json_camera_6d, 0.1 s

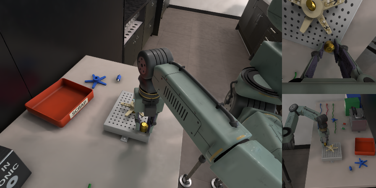R 10 106 564, -10 74 67, 99 0 14, 28. Base. Camera 511, 9 -74 -67
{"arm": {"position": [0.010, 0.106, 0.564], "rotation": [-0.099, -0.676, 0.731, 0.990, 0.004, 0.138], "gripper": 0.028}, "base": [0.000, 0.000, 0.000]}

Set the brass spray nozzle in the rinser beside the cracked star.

{"arm": {"position": [0.010, 0.106, 0.564], "rotation": [-0.099, -0.681, 0.726, 0.991, 0.000, 0.135], "gripper": 0.040}, "base": [0.000, 0.000, 0.000]}
